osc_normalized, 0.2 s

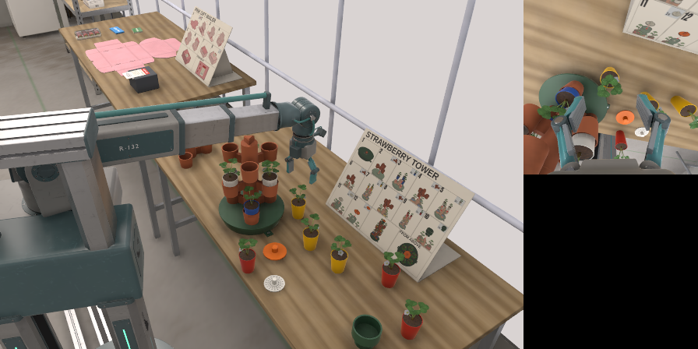R 248 -663 872, 0 0 -100, -79 -62 0, 78. Base. Camera -874 -339 1729, 79 -14 -59, -18 -98 -2

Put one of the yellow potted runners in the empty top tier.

[0.003, 0.025, -0.092, 0.002, 0.003, 0.025, -0.63, 0.000, 0.000, 0.000]
